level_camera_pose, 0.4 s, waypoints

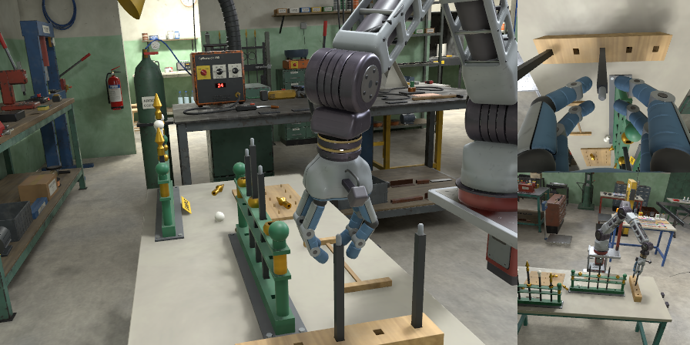R 97 296 649, -3 99 16, -98 0 -19, 28, tips 18 -22 147, 18 22 147, -18 21 147, -18 -21 146. Base. Camera 505, -1 26 96, 100 5 0
R524574412497599516402500481028t500500500i500500500m500500500r500500500 B500500500

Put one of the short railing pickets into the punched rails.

R524574412497599516402500481017t500506500i500494500m500495500r500504500
